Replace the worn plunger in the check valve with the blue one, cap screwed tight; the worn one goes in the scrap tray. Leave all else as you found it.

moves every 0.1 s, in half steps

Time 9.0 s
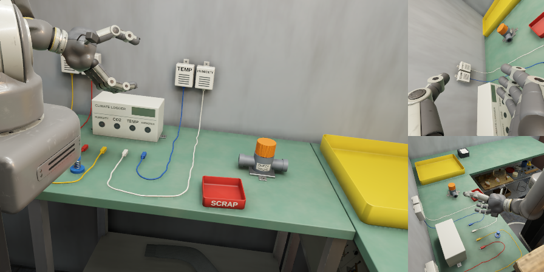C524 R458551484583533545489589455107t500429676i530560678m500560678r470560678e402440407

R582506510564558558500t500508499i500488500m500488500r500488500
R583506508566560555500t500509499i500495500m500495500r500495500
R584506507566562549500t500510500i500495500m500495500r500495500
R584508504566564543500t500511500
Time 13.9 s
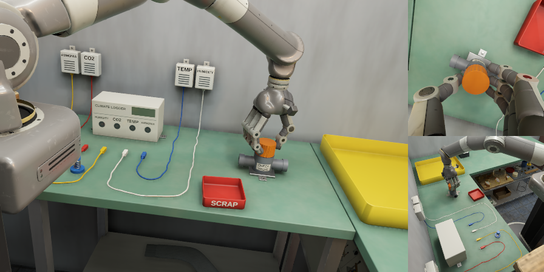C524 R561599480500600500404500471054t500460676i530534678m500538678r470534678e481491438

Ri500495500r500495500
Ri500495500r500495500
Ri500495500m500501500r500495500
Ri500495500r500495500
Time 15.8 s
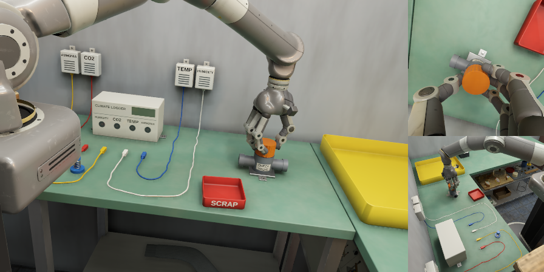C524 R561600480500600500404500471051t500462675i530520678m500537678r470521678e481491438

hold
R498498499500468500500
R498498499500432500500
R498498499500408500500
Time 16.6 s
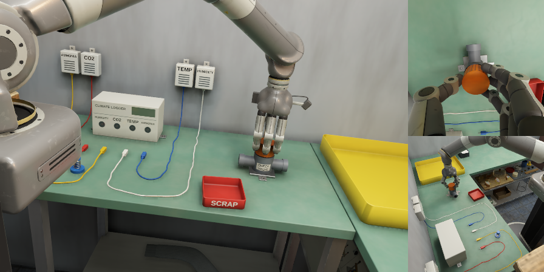C524 R561599480501600501478501402051t500462675i530519677m500536677r470521678e486486432

R497498497500390500500
R497498497500390500500
R497498497500390500500
R497498497500392500500
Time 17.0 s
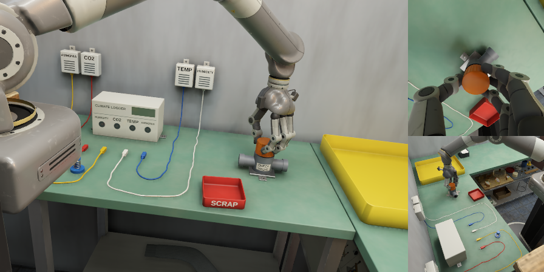C524 R561599480501600501566500425051t500462675i530519677m500536677r470521678e490485427

R495498496500392500500
R495498496499392502500
R498498496499392502500
R497498495502390501500
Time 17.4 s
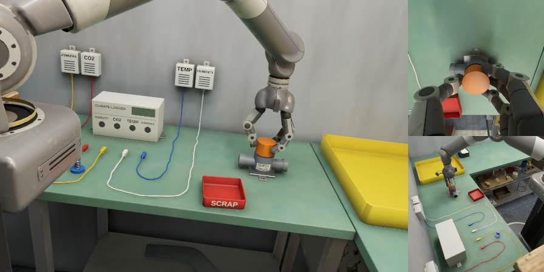C524 R561599480500600500599500488051t500462675i530519677m500537678r470521678e494484423

R497498495502392501500
R498498496499394502500
R498498496499396502500
R498498496500396500500e521502476
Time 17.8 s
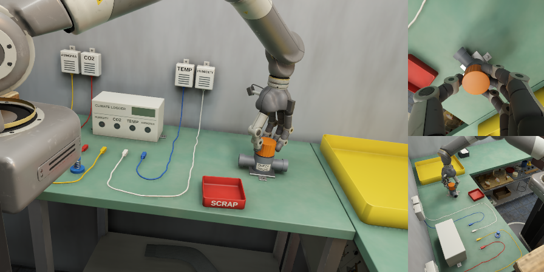C524 R561599480500600500577500564051t500462675i530519678m500537678r470521678e498485419

R498498496500396500500
R500498494499396502500
R500498497499396502500
R500498497499396502500
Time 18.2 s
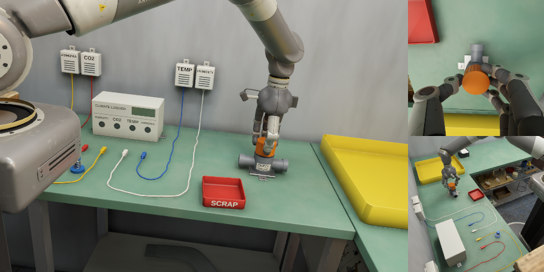C524 R561599480500600500498500600051t500462675i530519677m500537678r470521678e502485414

R500498497500396500500i500488497r500486496
R500498497500398500500
R500498497498398499500
R500498497498398499500
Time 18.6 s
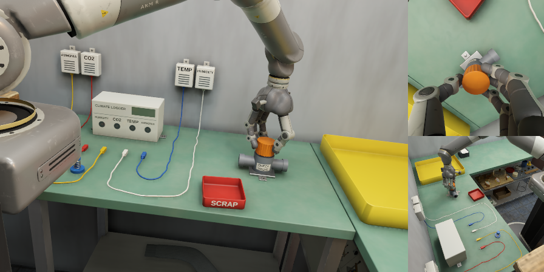C524 R561599480500600500427500568051t500462675i530519678m500537678r470521678e505486411

R500498497500398500500e517508480
R498500499499396502500e526520470
R498500499498394499500e537532460
R498498499498400499500e535536456
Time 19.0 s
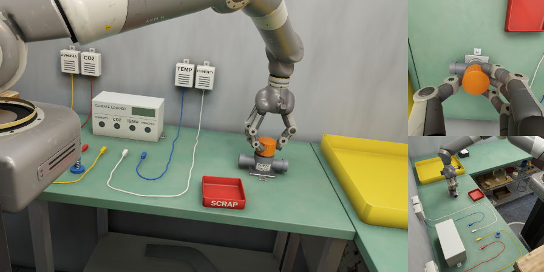C524 R561599480500600500400500494051t500462675i530519678m500537678r470521678e510491404

R498498499500412500500
R498498499501434498500
R498498499501468498500
hold
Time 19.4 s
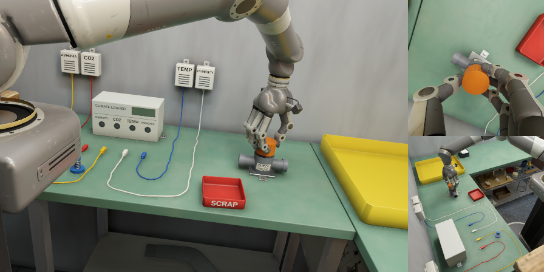C524 R561598480500600500410500456051t500462675i530519678m500536678r470521678e513494401

hold
Rt500521494i500491496m500489497r500489496
Rt500508498i500497499m500496499r500496499
Rt500499500i500501500m500501500r500501500
R498500499498504499500t500498500i500502500m500502500r500502500
R498500499t500498500i500503500m500503500r500503500
R498500499500506500500t500497500i500505500m500504500r500504500e504502493
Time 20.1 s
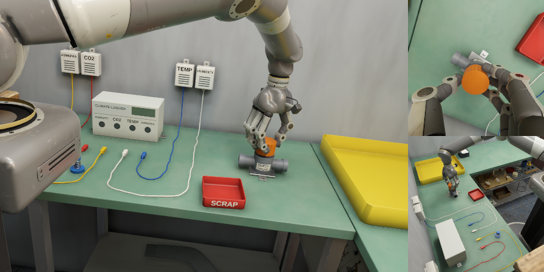C524 R561598480500600499409500458056t500459675i530521678m500538678r470523678e513493401

R498500499500532500500t500491500i500518500m500509500r500518500e502502494
R500500500500564500500t500490500i500522500m500506500r500523499
R499500502500586500500t500495500i500516499m500501500r500516499e479476524
R499500502500600500500t500501501i500507500m500497501r500506500e461460545
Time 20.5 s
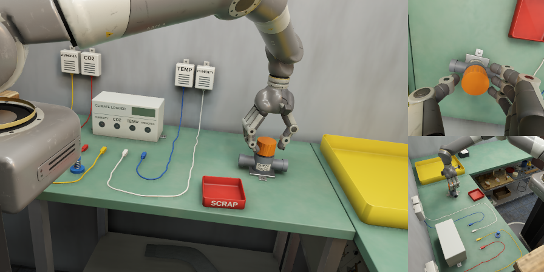C524 R561599479500600499400500491070t500451675i530538678m500545678r470540678e512492403

R500498500500604500500t500505500e454462553
R502496501500604500500m500498500r500499500
R503496500498602499500t500503500e475486526
R500500497500602500500r500499500
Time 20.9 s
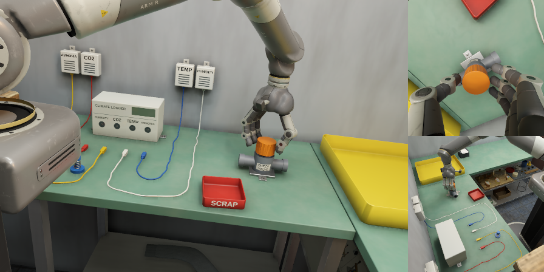C524 R561598480500600500424500565064t500454676i530542678m500542678r470543678e504486412

R497500500500602500500
R500500500500602500500
R500500500500602500500
R500500500500602500500
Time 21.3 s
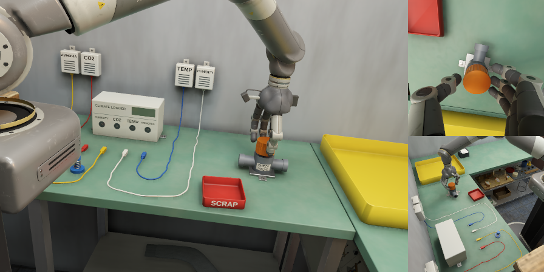C524 R561598480500600500493500600063t500455676i530542678m500542678r470542678e501485416

R497500500500602500500
R498500499500602500500
R500500500500602500500
R500500500500606500500
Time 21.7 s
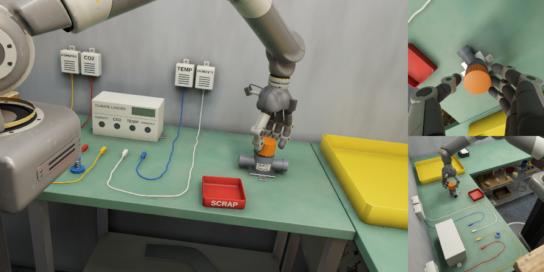C524 R561599480499600500574500568063t500455676i530542678m500542678r470542678e497484420

R500500500500606500500
R500498500500606500500
R500498500500608500500
R500500500500608500500e486502517
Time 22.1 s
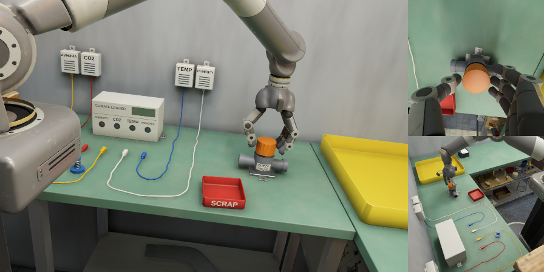C524 R561598480500600501600501491063t500455676i530542678m500542678r470542678e493484425

R500500500500606500500
R500500500500606500500
R500500500500606500500
R499500502500608500500
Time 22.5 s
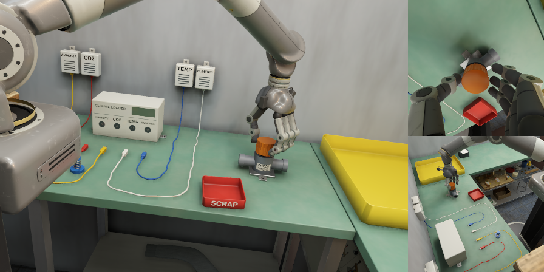C524 R561598480500600501568501427063t500455676i530542678m500542678r470542678e489485429

R497500500500608500500
R498500499498606499500
R500500500498606499500
R502500501500608500500
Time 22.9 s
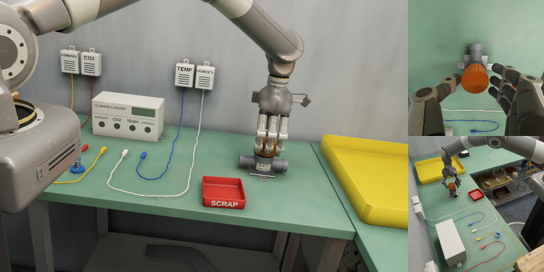C524 R561598480501600500481501402063t500455676i530542678m500542678r470542678e483487434

R500500500500606500500
R500500500500606500500
R498500499500600500500
R500500500500588500500e490512512
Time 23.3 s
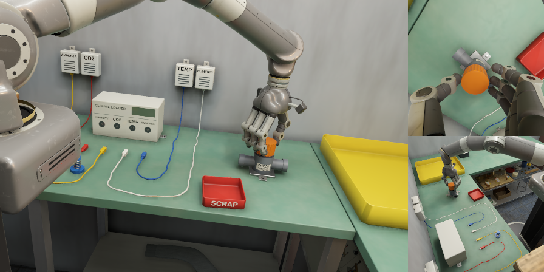C524 R561598479501600500416501446063t500455676i530542678m500542678r470542678e479491439

R500500500500562500500
R501500498500526500500
hold
hold
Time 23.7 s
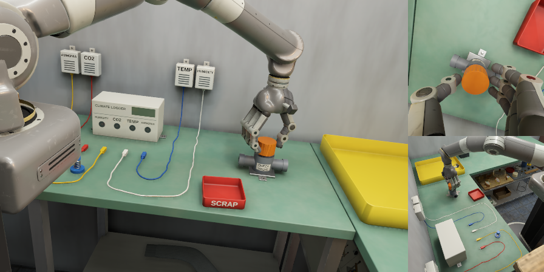C524 R561598480500600500404500472063t500455676i530542678m500542678r470542678e478492440

hold
Rt500508500i500491500m500492500r500492500
Rt500512500i500488500m500488500r500488500
Rt500512500i500488500m500488500r500488500
Rt500499500i500487500m500501500r500488500
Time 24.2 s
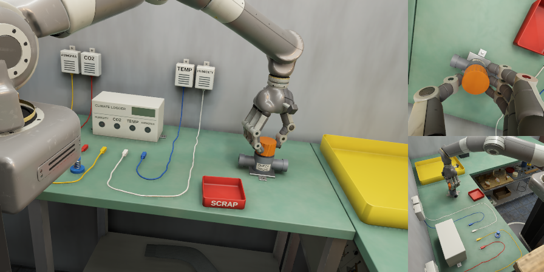C524 R561598480501600500404501471052t500460676i530533678m500536678r470534678e478492440

R498502499500498500500i500487500r500488500
Rt500503499i500497500m500498499r500496500
Rt500513497i500499498m500492498r500499498
R500500500500494500500t500523494i500496497m500487498r500496497
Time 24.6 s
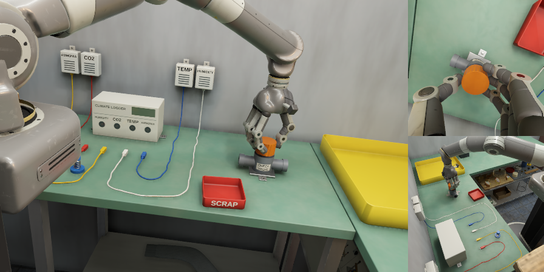C524 R561599480501600500405501470052t500460676i530523678m500536678r470524678e478492440

R500498500500468500500t500530491i500491496m500484497r500491496
R497498500500438500500t500528491
R496498499500414500500m500482496r500490497
R496498499500398500500
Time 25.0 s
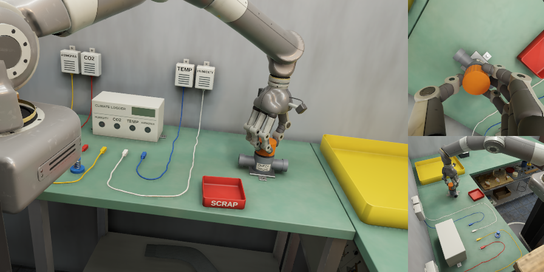C524 R562599480500600500425500434050t500463676i530520676m500537678r470523677e481490438

R495498496500392500500
R495498496500390500500
R495498496500390500500
R495498496500392500500
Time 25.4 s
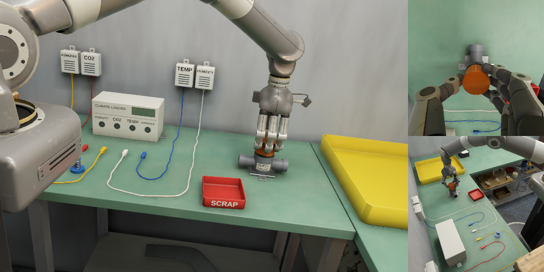C524 R562598480500600500489500401050t500463676i530520676m500537678r470523677e485487433

R495498496500392500500
R497498495500390500500
R497498495500390500500
R497498495499390502500
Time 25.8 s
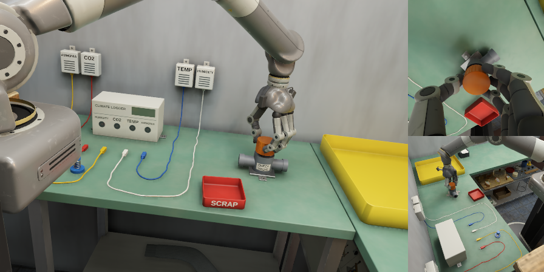C524 R561598480501600500574500432050t500463675i530520676m500537678r470523677e489485429

R498498493500392503500
R498498493502392501500
R500498494500390500500
R500498494499392502500t500526492m500480496r500491498
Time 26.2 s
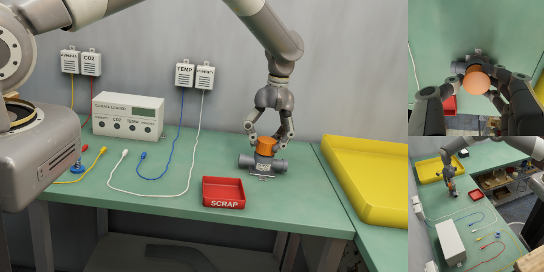C524 R561598480500600501600500498050t500464675i530520676m500537678r470523677e493484424

R500498494499392502500e528500471
R501498496502392501500
R501498496500394503500
R503498497499396502500
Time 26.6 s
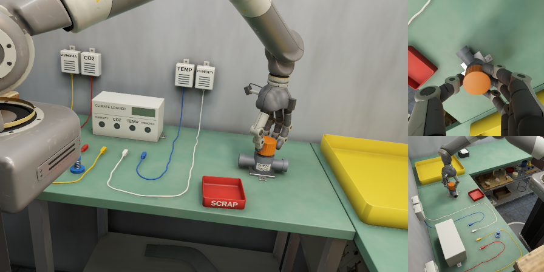C524 R561598480500600500561500579050t500464675i530521676m500538678r470524677e498483418

R503498497499398502500
R501498498499398502500
R501498498500398500500
R501498498500398500500
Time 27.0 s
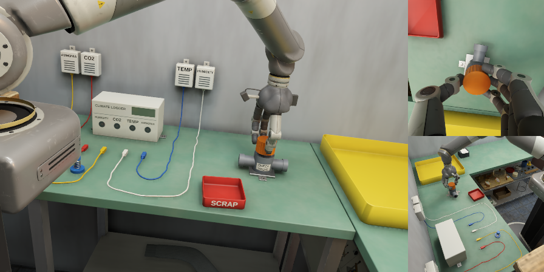C524 R561598480500600500486500599050t500464675i530521676m500538678r470524677e501484414

R500498500497398500500
R500498500497398500500
R499498502497398500500
R497498500498398499500
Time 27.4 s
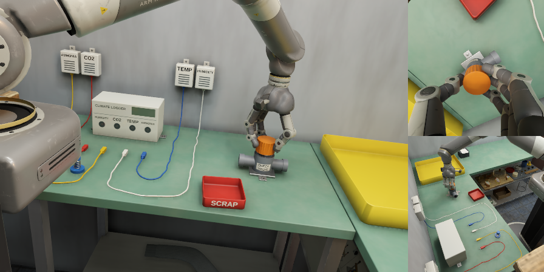C524 R561598479500600500420500559050t500464675i530521676m500538678r470524677e504486411

R497498500500396500500e517508480
R497498500500398500500e532522467
R496498499498404499500e535528459
R496498499498412499500
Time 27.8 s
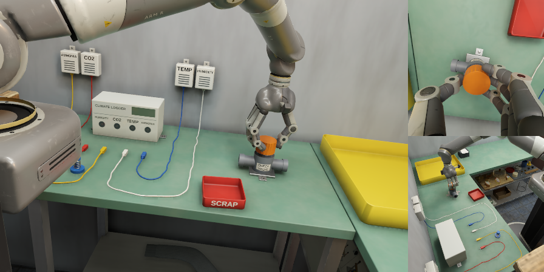C524 R562598480500600500401500486050t500464676i530520676m500537678r470524677e510490404

R496498499498434499500
R496498499500470500500
R494498498500492500500
hold
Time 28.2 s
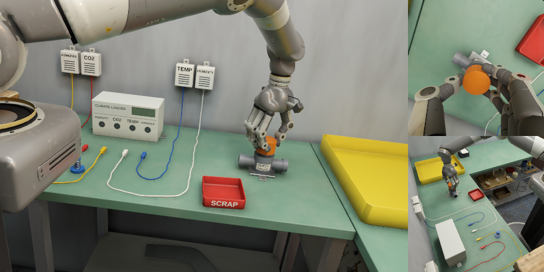C524 R562597480500600500410500456050t500464676i530520676m500537678r470523677e511491403

hold
R498498499500500500500
hold
hold
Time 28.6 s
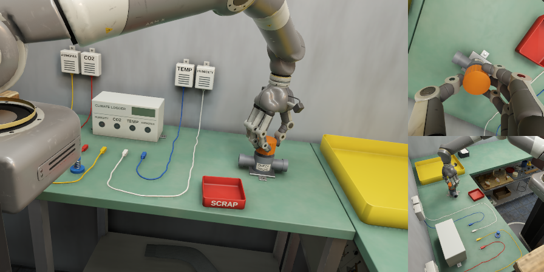C524 R562598480500600500410500456050t500464676i530520676m500537679r470523677e511491403

hold
R498500499500500500500
Ri500493498m500480495r500492498
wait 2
R500500500500500500500
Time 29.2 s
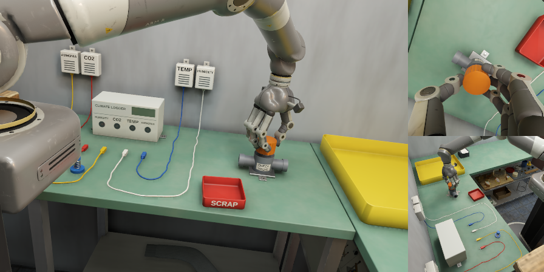C524 R562598480499600500411499455050t500464676i530520676m500537678r470524677e511492403

hold
hold
hold
R496498499500502497500t500522494i500494498m500482496r500493498
R494498498500504497500t500509498i500497499m500492498r500497499
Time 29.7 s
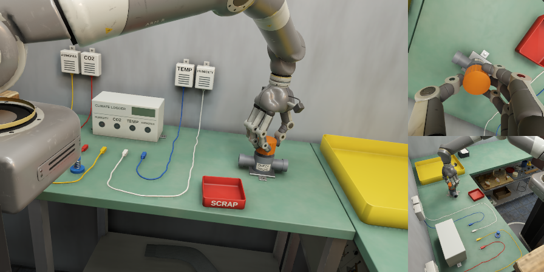C524 R562598480499600500410499456050t500464676i530520676m500537678r470524677e511491403

Rt500499500i500501500m500501500r500501500
R496500499500502500500t500499500i500502500m500502500r500502500
R496500499500502500500t500498499i500504500m500504500r500504500
R497500500500508500500t500498499i500505500m500505500r500505500
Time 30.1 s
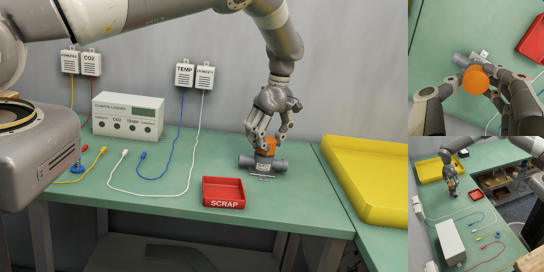C524 R561597480500600500409500457055t500460676i530521676m500538678r470525677e511491403

R498500499500532500500t500492500i500517501m500508500r500516501
R498498499500562500500t500492500i500517502m500504500
R498498499500586500500i500514501m500499500e479480527
R500500500498600499500t500499500r500505500e462472547
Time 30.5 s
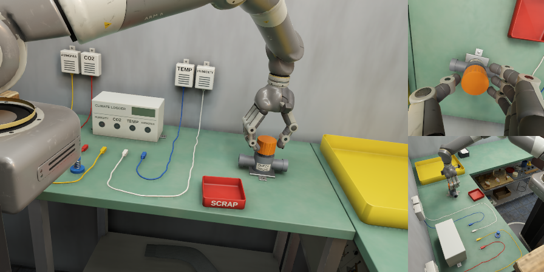C524 R561597479500600500400500490068t500453676i530537678m500545678r470539678e509488406

R500498503498604499500t500503500i500503500
R502498501500604500500
R503500497500602500500
R501500498500602500500
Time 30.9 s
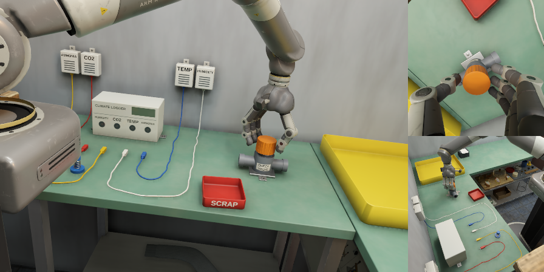C524 R561597479500600499431500572064t500455676i530541678m500542678r470542678e504485412

R497498503500602500500
R497498500500602500500
R498500499500602500500
R501502498500602500500
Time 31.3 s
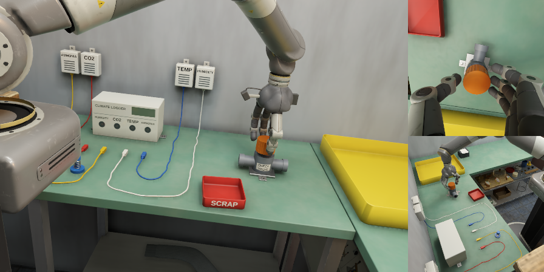C524 R561597479499600500503500600064t500455676i530541678m500542678r470542678e500484416

R500500500500602500500
R500500500500602500500
R498500499500602500500
R499498502500604500500
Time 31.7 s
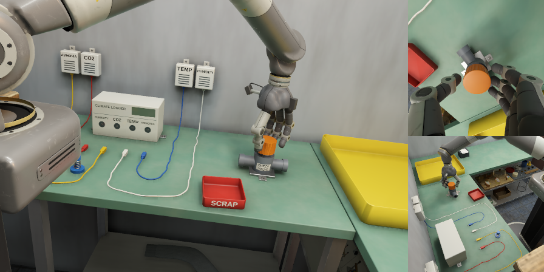C524 R561598480499600500574500568064t500455676i530541678m500542678r470542678e497483420

R500498500500606500500
R500500500500608500500
R500500500500608500500
R500500500500606500500
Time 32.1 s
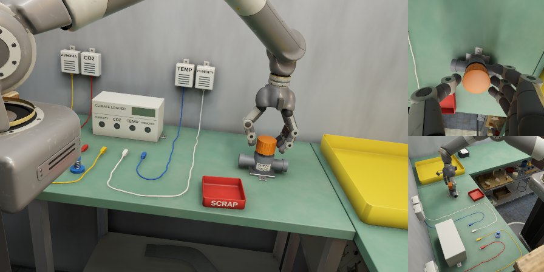C524 R561597480499600501600501491064t500455676i530541678m500542678r470542678e492483425

R500500500500606500500
R500500500500608500500
R500500500500608500500
R498500499498606499500
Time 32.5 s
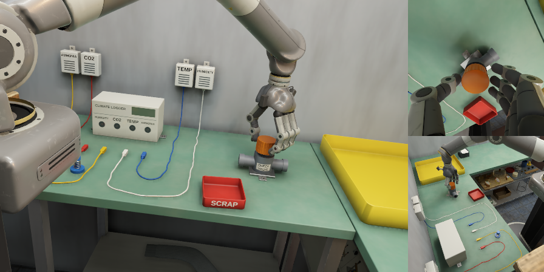C524 R561597480500600501560501420063t500455676i530541678m500542678r470542678e488484429

R498500499498606499500
R499500502500606500500
R500500500500608500500
R500500500500608500500
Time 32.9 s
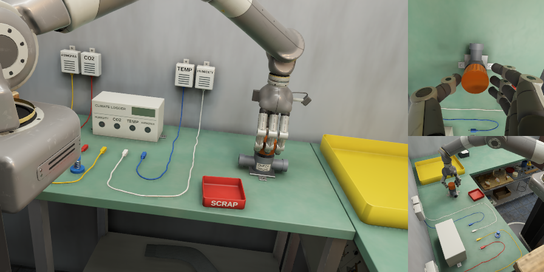C524 R561597479500600500481500402063t500455676i530541678m500542678r470542678e483487435

R500500500500606500500
R500500500500606500500
R500500500500600500500
R500500500500588500500
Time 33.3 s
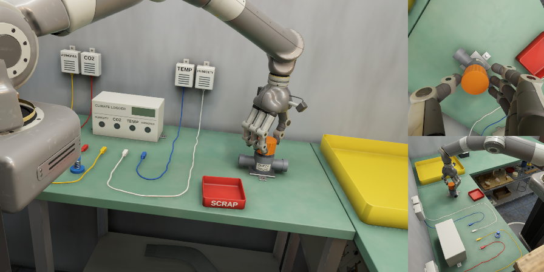C524 R561597479500600500421500439063t500455676i530541678m500542678r470542678e478491440

R500500500500562500500
R499500502500526500500
R500500500498504499500
hold
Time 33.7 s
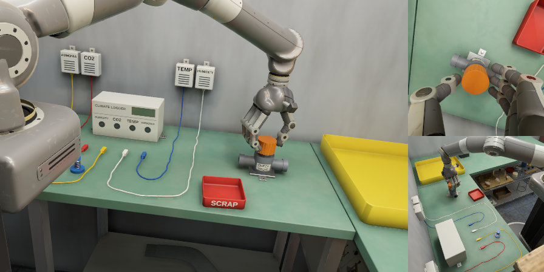C524 R561597480501600500404501472063t500455676i530541678m500542678r470542678e477493441

hold
hold
Rt500504500i500496500m500495500r500496500
Rt500512500i500488500m500487500r500488500
Rt500512500r500488500
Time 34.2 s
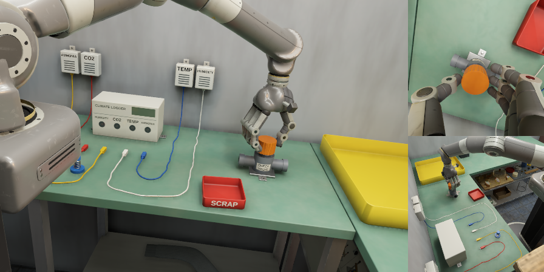C524 R561597480501600500404501471055t500458676i530537678m500537679r470538678e477493441

R500498500500498500500t500499500i500488500m500487500r500487500
Ri500488500m500499499r500487500
Ri500488500r500488499
Rt500508499i500500499m500494498r500499499
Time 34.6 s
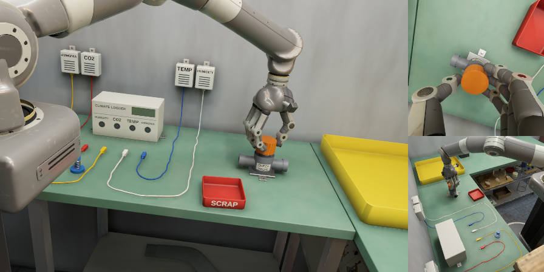C524 R561597480501600500404501471055t500457676i530522678m500536679r470522678e477493441

R501500498500494500500t500519496i500499498m500488497r500499498
R501500498500468500500t500527493i500495497m500483496r500493496e513488488
R500500500500438500500t500527492i500492497m500481495r500490496
R498498499500412500500t500527492i500493498m500479495r500489496
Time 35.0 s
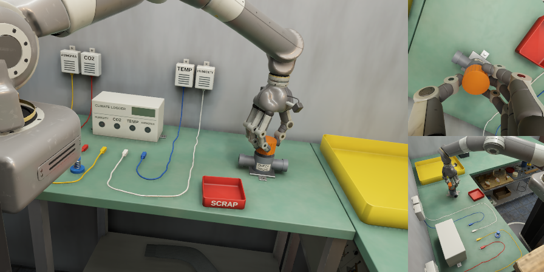C524 R561598480501600500415501448051t500462676i530520676m500536679r470522677e479491439

R498498499500398500500m500478495
R497498497500394500500i500495499
R497498497502392501500r500489497
R497498497499390502500
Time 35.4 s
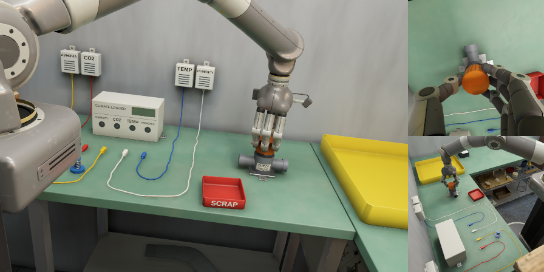C524 R561597480501600500468500405050t500461676i530519676m500536679r470522677e483487435

R497498497500390500500
R497498497502392501500
R497498497502390501500
R497498497500392500500
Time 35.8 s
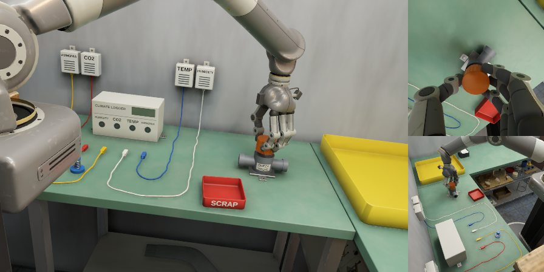C524 R562597480500600501558500418050t500462676i530519676m500536679r470522677e487484430

R495498496500392500500
R497498495499392502500
R498498496499390502500
R498498496500390503500
